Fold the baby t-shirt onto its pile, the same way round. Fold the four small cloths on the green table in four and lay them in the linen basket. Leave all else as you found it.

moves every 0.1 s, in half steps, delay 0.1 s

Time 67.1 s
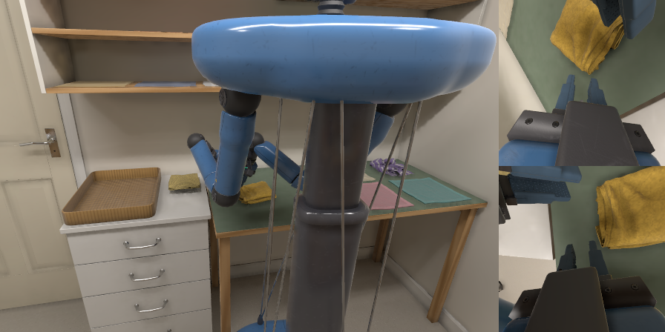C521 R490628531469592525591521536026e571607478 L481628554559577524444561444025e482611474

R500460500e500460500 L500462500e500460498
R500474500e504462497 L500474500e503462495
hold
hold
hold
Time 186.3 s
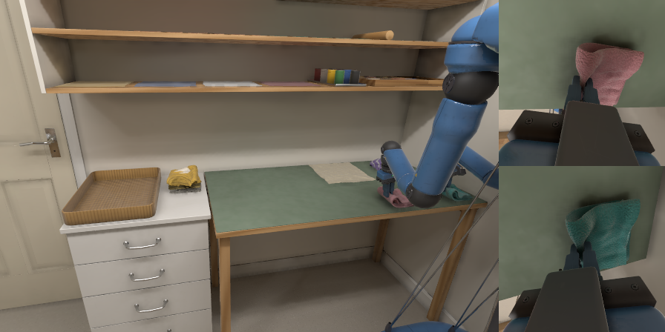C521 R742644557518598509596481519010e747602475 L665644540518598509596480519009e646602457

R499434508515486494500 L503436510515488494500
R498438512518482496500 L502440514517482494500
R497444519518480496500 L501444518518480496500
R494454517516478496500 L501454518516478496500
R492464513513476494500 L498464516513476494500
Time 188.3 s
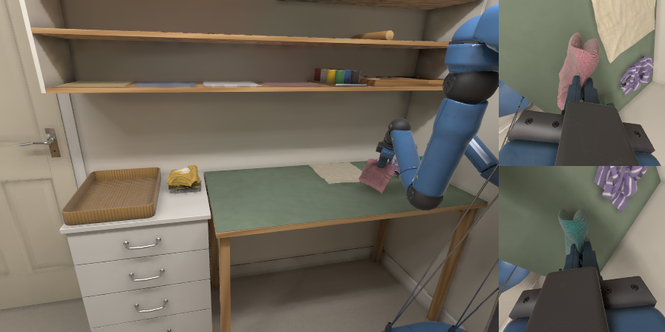C521 R717612564503588548538454580010e744602474 L654612551504587549538454580009e646602455

R474490502503472492500 L489490506501472492500
R474490502503472492500 L488490504501472492500
R474492502501472492500 L488492504501472492500
R474492502501474492500 L488492504503472492500
R476492499501474494500 L488492504503474492500
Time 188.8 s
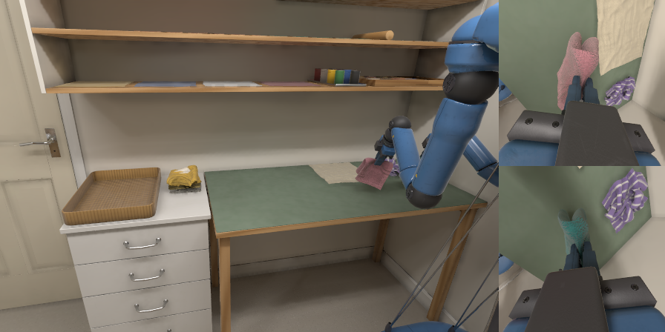C521 R711610565498587550514451586009e743602475 L651610553498587549514451586009e646602456

R476492499501472494500 L488492504501474494500
R476494499501472492500 L488494504501472494500
R478496501501476492500 L492496501501474492500
R482496501501480494500 L494496501501478494500
R486496500501484496500 L494496501501484496500
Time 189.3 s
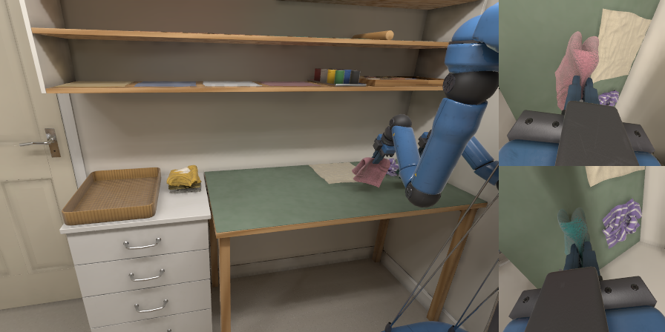C521 R704609565492587549490450586009e741601477 L648609554492587549489450586009e646601458

R490498499502488498500 L496498501501490496500
L498498500
L500498500500498500500
hold
hold
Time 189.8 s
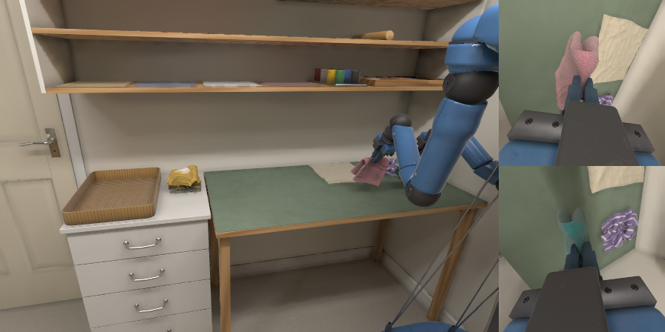C521 R702608565490587549483450585009e741601478 L647608554490587549483450585009e646601459

hold
hold
hold
hold
hold
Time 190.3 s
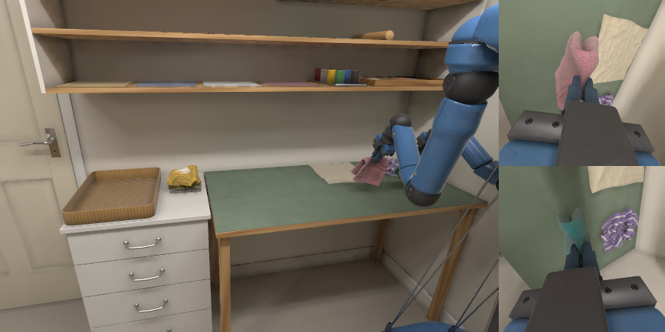C521 R702608565490587549484450585009e741601478 L647608554490587549483450585009e647601459

hold
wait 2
B500503500
B500506500
B500510500
L496500499 B501513500
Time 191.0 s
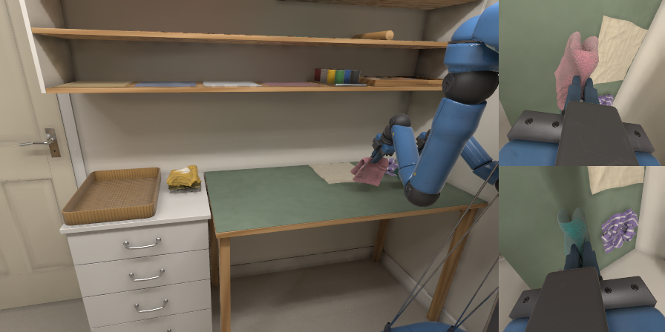C521 R701608565490587549484450585009e738601477 L645608553490587549483450585009e644601458

B502516500
B502519500
B502523500
B502526500
B502529500
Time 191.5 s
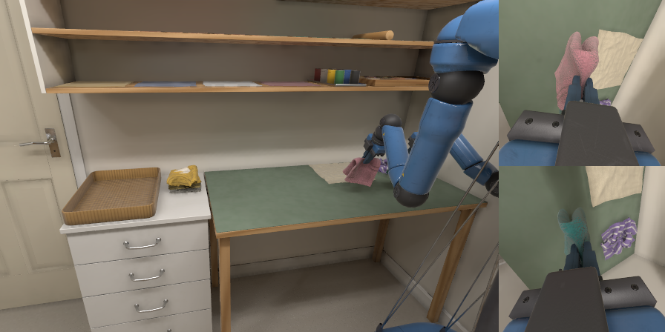C521 R689608564490587549484450585009e727601476 L634608552490587549483450585009e633601457

R498498498 B502532500
B503535500
B504537500
B504540500
B504543500
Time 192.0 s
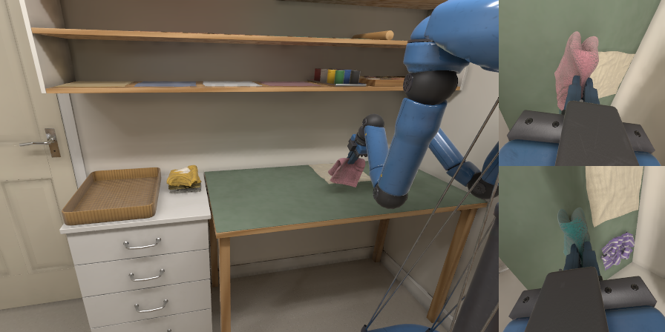C521 R671608561490587549484450585009e711601474 L616608550490587549483450585009e617601455

B504546500
B504549500
B504551500
B504553500
B504555501
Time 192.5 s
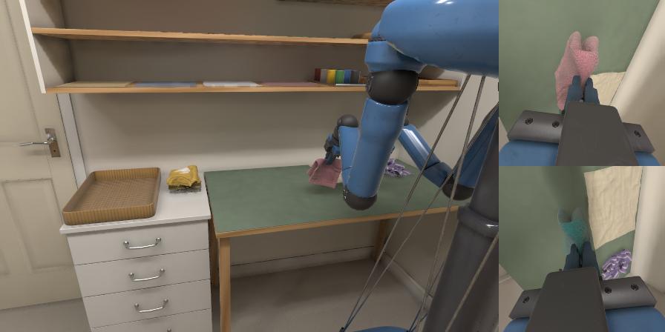C521 R641608558490587549484450585009e679601470 L586608546490587549483450585009e585601451

B505557501
B505559500
B505561500
B505562500
B506563500
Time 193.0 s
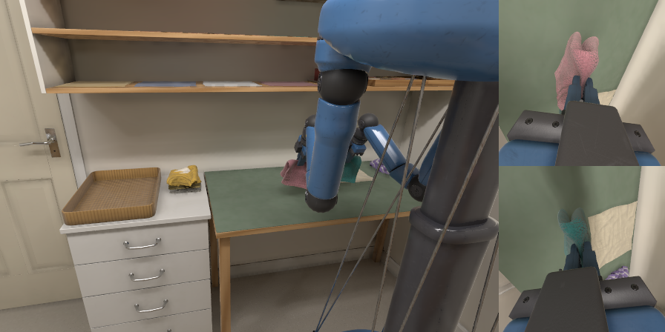C521 R608608554490587549483450585009e646601466 L552608542490587549483450585009e552601447

B506565500
B506566500
B505567500
B505567500
B506568500
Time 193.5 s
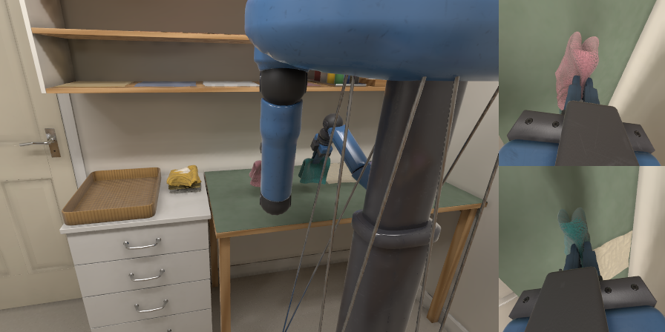C521 R571608549490587549483450585009e609601462 L516608538490587549483450585009e515601443

B506569500
B506569501
B506569501
B506568500
B506569500
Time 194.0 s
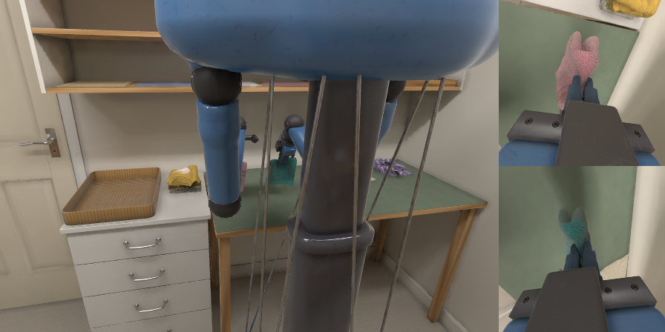C521 R532608545490587549483450585009e570601457 L477608533490587549483450585009e476601438

B506568500
B506568500
B505567500
B505566500
B505565500
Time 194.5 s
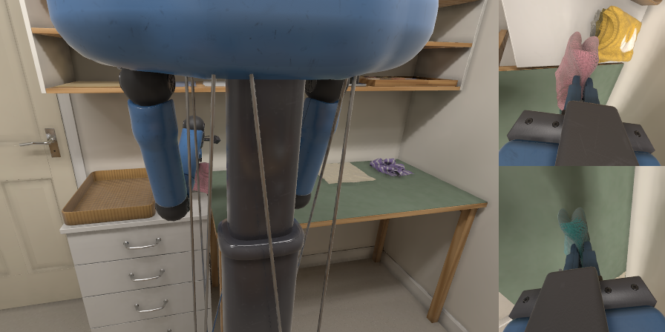C521 R494608540490587549483450585009e533601453 L439608528490587549483450585009e439601433

B506564500
B506562500
B505561500
B505559500
B505557500
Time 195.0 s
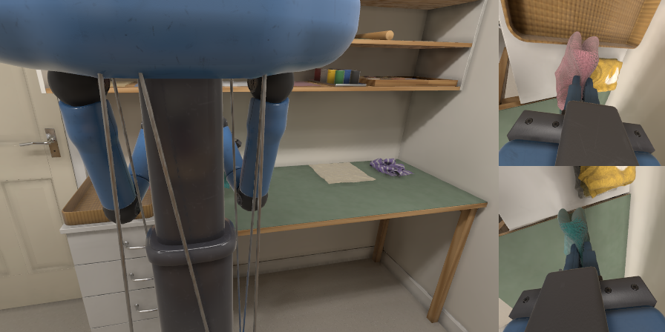C521 R460608536490587549483450585009e498601448 L404608524490587549483450585009e404601429

B505555501
B504554501
B504551500
B504549500
B504546500
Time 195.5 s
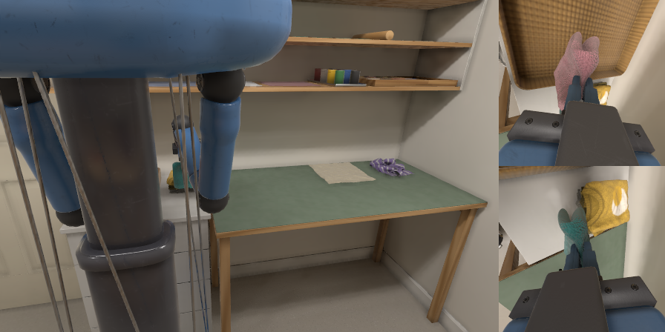C521 R433608532490587549483450585009e474601445 L378608521490587549483450585009e380601426

B504544500
B504541500
B503538500
B503535500
B503532500
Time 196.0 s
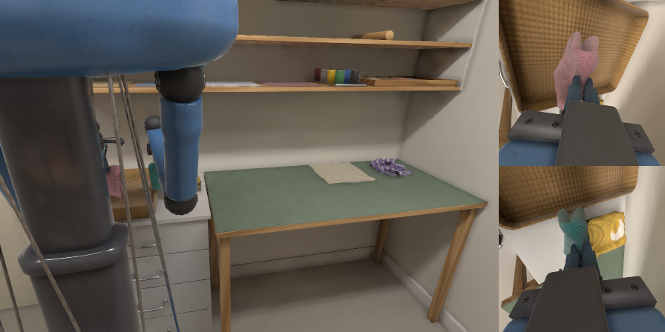C521 R410608530490587549483450585009e450601443 L354608518490587549483450585009e356601423

B502529500
B502526500
B502523500
B502520500
B501517500
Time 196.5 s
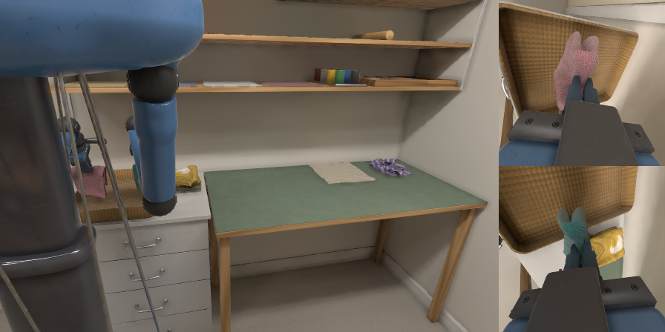C521 R394608528490587549483450585009e432601440 L339608516490587549483450585009e338601421

B501513500
B501509500
B501506500
hold
hold
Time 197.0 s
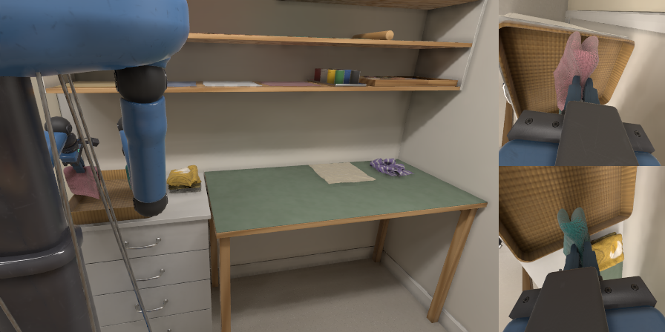C521 R389608527490587549483450585009e428601440 L334608516490587549483450585009e334601420

hold
hold
hold
hold
hold
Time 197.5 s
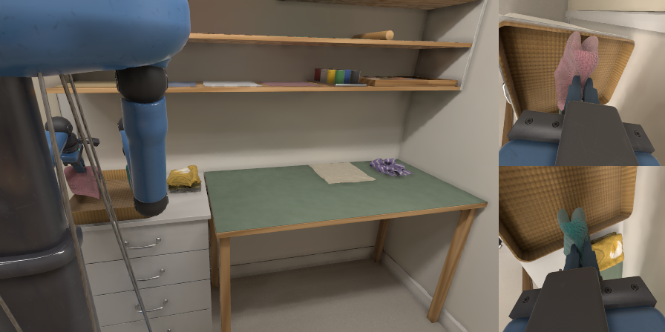C521 R389608527490587549483450585009e428601440 L334608516490587549483450585009e334601420

hold
L501498506
L496498541
L491500578
L489500592
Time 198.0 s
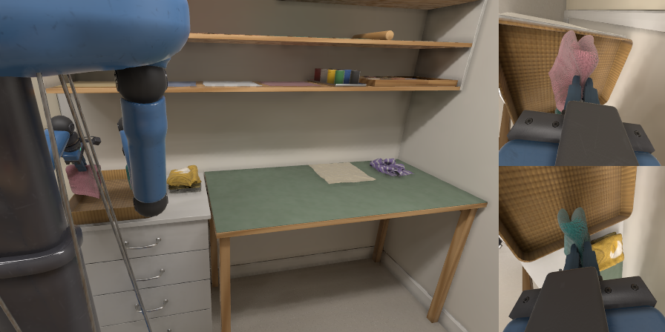C521 R389608527490587549483450585009e428601440 L334608522490587549483450585009e334600424

L489500592502500500500
L490498586
L491498580
L490498574
L492500570504498499500
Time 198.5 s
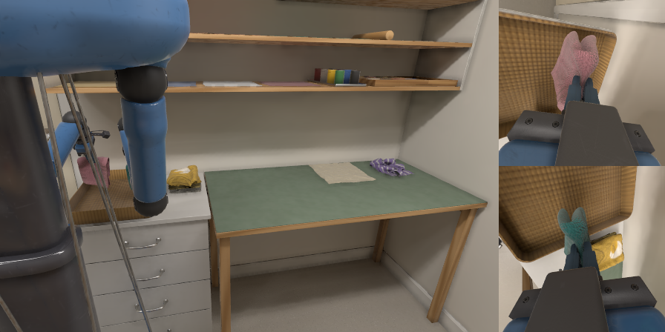C521 R389608527490587549483450585009e428601440 L331609548490587549483450585009e334591447

L491500568
L493502566502500500500
L494502559
L493500553
L495500549502500502500
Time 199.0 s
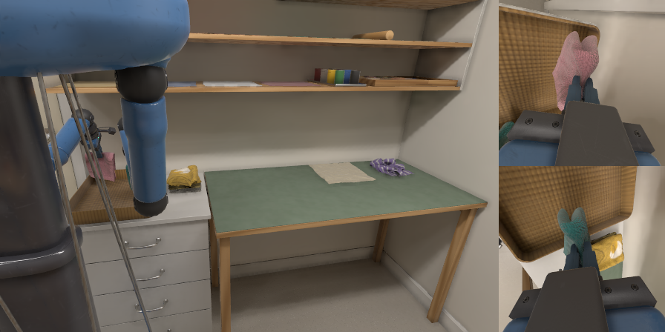C521 R389608527490587549483450585009e428601440 L329609566490586550483449584009e333581460

L494502543
L495504539502500500500
L495504535
L496504529
L497504525504498499500
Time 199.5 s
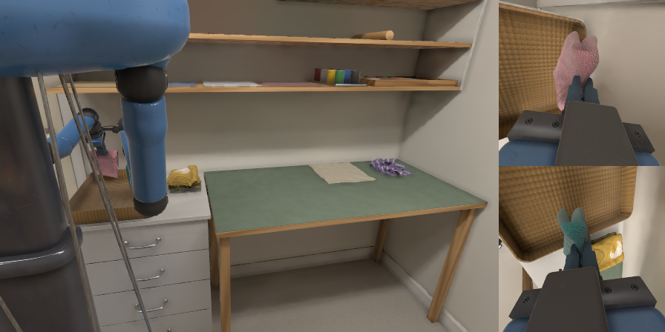C521 R389608527490587549483450585009e428601440 L328611576490586551484448584009e333574468

L499504518
L498504514502500500500
L497510510
L499520506502500500500
L501540504504500501500
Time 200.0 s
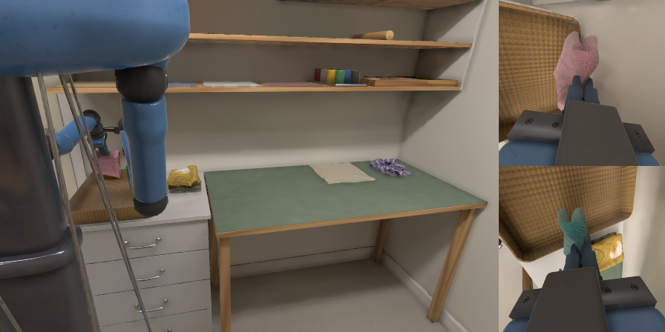C521 R389608527490587549483450585009e428601440 L328614580490585552484447583009e333571470

L500554502
L501542496
L502524488
L505522477
L506526471
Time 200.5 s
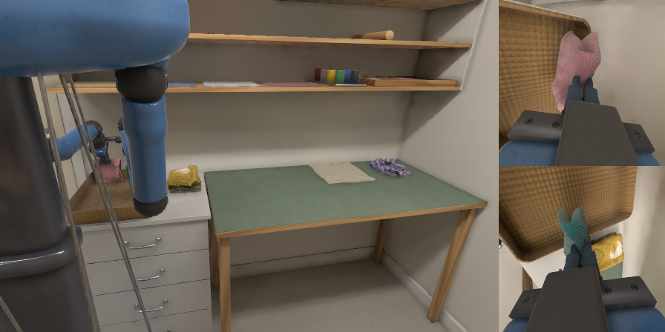C521 R389608527490587549483450585009e428601440 L328625578489584553484446582009e333575467

L506528469
L506528469500498498500
L508528469496498499500
L507526467496500499500
L507524467496500499500
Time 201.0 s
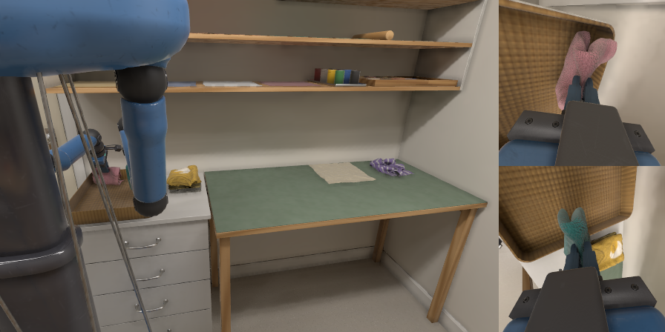C521 R389608527490587549483450585009e428601440 L330632569490585551484448584009e334582459

L507524467494500499500
L507524465492500497500
L507526465492498497500
L507526465490498497500
L507524467490500497500
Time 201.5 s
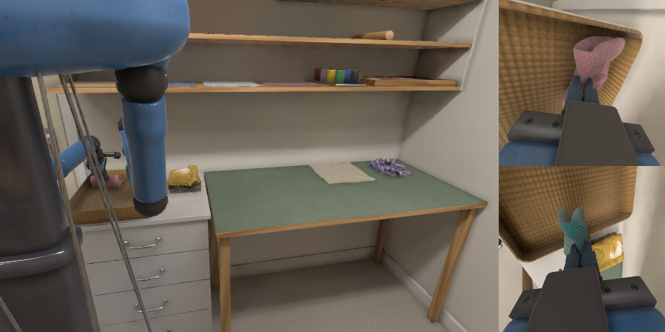C521 R389608527490587549483450585009e428601440 L332640560491589545482454587009e334586453

L507524467488500498500
L507524465486500498500
L507522467485500496500
L506518473485500496500
L503512479488500498500
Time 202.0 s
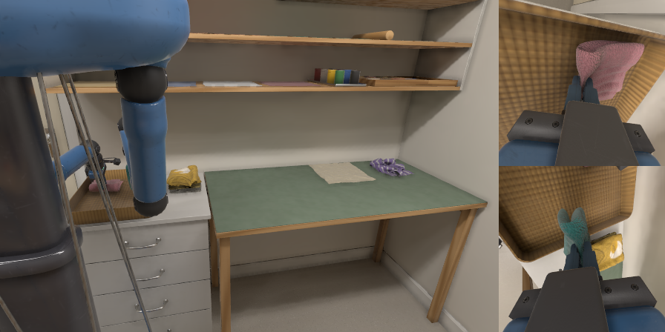C521 R389608527490587549483450585009e428601440 L333645551493593535482464592009e334588451

L502508486492500499500
hold
hold
L502500498
hold
hold
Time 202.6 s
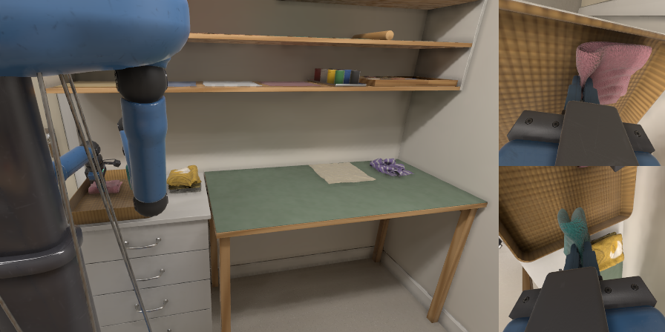C521 R389608527490587549483450585009e428601440 L334647549494595531482469593009e334588451

L504502499
L508504497502500500500
L509504495
L509506495502500500500
L512506496502500502500
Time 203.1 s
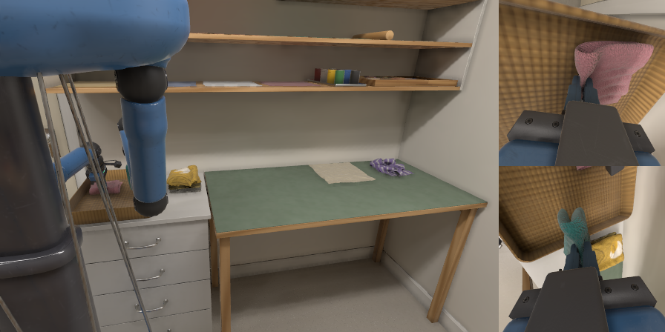C521 R389608527490587549483450585009e428601440 L336648548494595532482467593009e335589450

L512506496502500502500
hold
L502502498
hold
hold
L500500498500500500510
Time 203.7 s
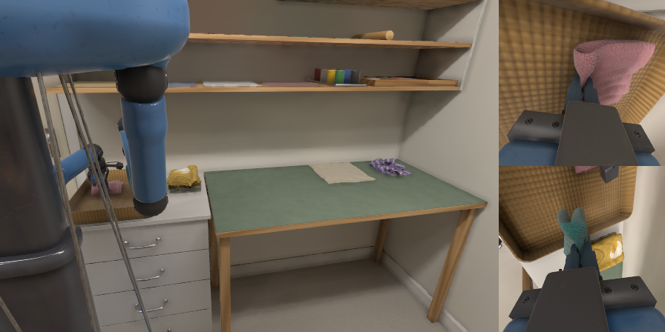C521 R389608527490587549483450585009e428601440 L337649548493594534482465592009e336590448

L500498498500500500517
L500496500
L500496500
L500496500
hold
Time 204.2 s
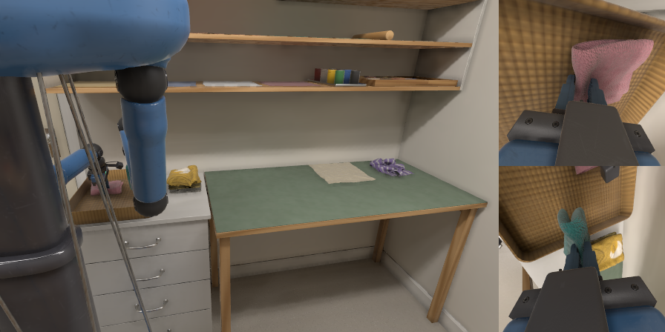C521 R389608527490587549483450585009e428601440 L337648548493594534482465592026e336590448

L501498496498500498500
L501498492
L501498492498500498500
L502498488496500499500
L504494485496500501500
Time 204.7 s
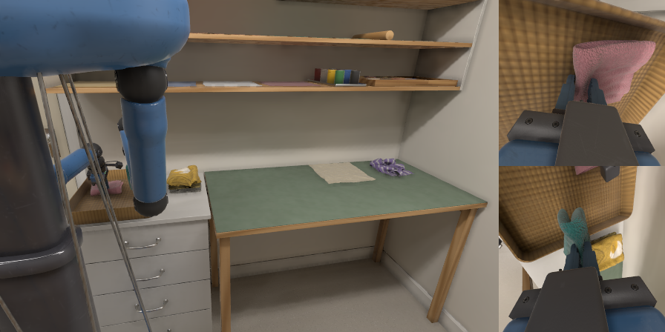C521 R389608527490587549483450585009e428601440 L337648546494595532482467593026e335590447

L504488485496500501500
L505478481496500499500
L505470475496500499500
L505468477
L503470481496500501500
